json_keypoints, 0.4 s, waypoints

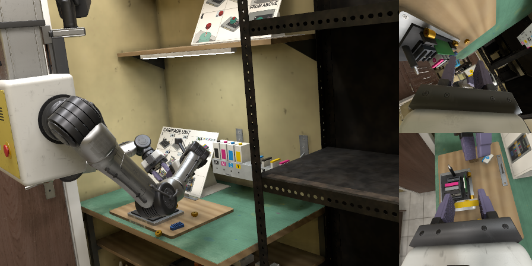R 539 124 178, -7 81 -59, 100 8 0, 49. L 567 261 146, 9 -74 -67, 69 -44 57, 38. Base. Camera -376 -1344 678, 57 80 -20, 80 -59 -10
{"right": {"points": [546.7, 27.2, 248.7, 504.4, 121.4, 178.5, 573.0, 127.0, 178.4]}, "left": {"points": [557.0, 349.6, 226.5, 587.5, 248.2, 163.0, 547.0, 273.8, 129.5]}, "base": [0.0, 0.0, 0.000]}

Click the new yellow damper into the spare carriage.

{"right": {"points": [509.2, 107.5, 248.0, 472.6, 188.8, 162.4, 531.4, 193.6, 162.2]}, "left": {"points": [576.1, 370.9, 231.4, 608.5, 297.2, 137.8, 553.9, 313.2, 124.5]}}
